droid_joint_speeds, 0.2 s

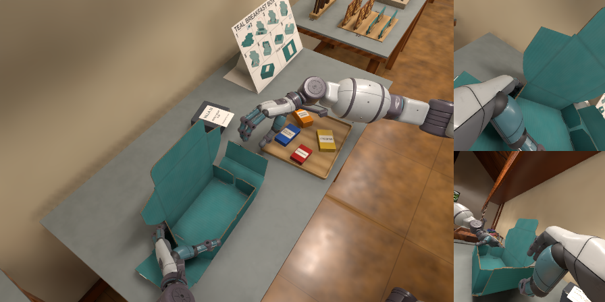R joints 71 40 -48 91 119 -40 -48, 767 -26 147, 5 69 -72, 43 64 64, 58, tips 22 18 153, 29 98 155, 6 96 155. L joints 60 70 -57 99 118 -17 33, 716 314 47, 12 -90 -41, -94 -24 25, 119, tips 33 37 139, 30 -148 140, 7 -151 140. Torso joints 445. Base. Camera 375 533 942, 42 -45 -79, -73 -68 1

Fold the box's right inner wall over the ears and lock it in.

[-0.03, 0.10, -0.04, -0.10, 0.10, 0.05, 0.43, 0.54, 0.000, 0.000, 0.002, 0.000, -0.011, 0.002, 0.000, 0.000, 0.000, 0.00, 0.00, 0.00, 0.00, 0.01, 0.00, -0.01, 0.00, 0.000, 0.000, 0.000, 0.000, 0.000, 0.000, 0.000, 0.000, 0.000, 0.001, 0.000, 0.000, 0.00]
